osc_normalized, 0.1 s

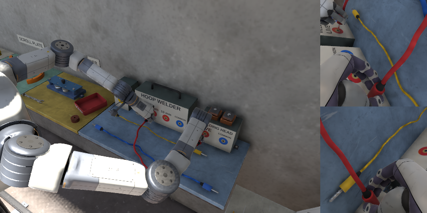R 703 -269 64, 59 -22 -78, -26 86 -44, 15, tips 15 32 124, 23 61 125, 7 61 125, -10 43 56, -22 42 51. L 622 6 67, 43 26 -86, -28 95 15, 15, tips 15 -33 124, 23 -64 125, 6 -63 124, -11 -43 56, -22 -42 51. Base. Camera 61 -705 853, 53 58 -62, 74 -67 1

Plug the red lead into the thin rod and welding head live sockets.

[0.010, 0.004, -0.001, 0.000, 0.000, 0.000, 1.00, 0.000, 0.000, 0.000, 0.000, 0.000, 0.000, 0.000, 0.000, 0.000, 0.000, 0.000, 0.000, 0.000, 0.000, 0.000, 0.010, 0.009, 0.000, 0.000, 0.000, 0.000, 0.99, 0.000, 0.000, 0.000, 0.000, 0.000, 0.000, 0.000, 0.000, 0.000, 0.000, 0.000, 0.000, 0.000, 0.000, 0.000, 0.000, 0.000, 0.000]
